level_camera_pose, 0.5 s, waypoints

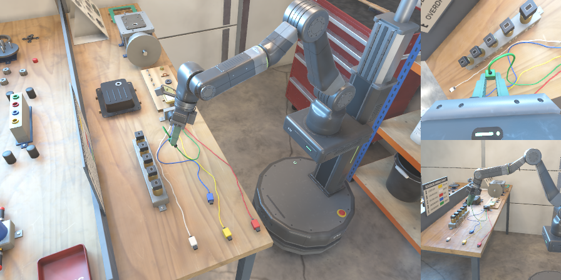R -108 769 749, -28 93 -25, 12 29 95, 19. Base. Camera 932, 1 72 70, 100 -1 0
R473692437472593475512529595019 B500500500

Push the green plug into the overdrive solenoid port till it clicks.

R447695461440576475470507595000
